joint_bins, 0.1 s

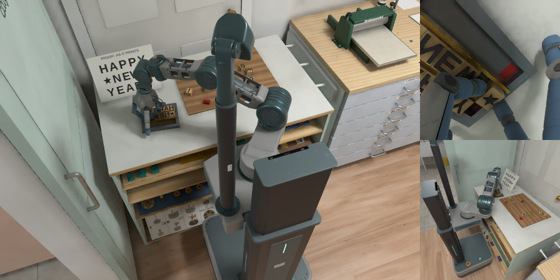R joints 40 -92 60 47 -10 65 -21, 504 357 34, 1 14 -99, 13 98 14, 18, tips 0 -19 157, 97 0 156, 0 18 157, -97 0 156. Torso joints 584. Base. Camera -623 350 1206, 60 -15 -78, -30 -95 -5

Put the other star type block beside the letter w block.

128 128 128 128 128 128 128 6 128 128 128 128 128 128 128 128 128 128 128 128 128 128 128 128
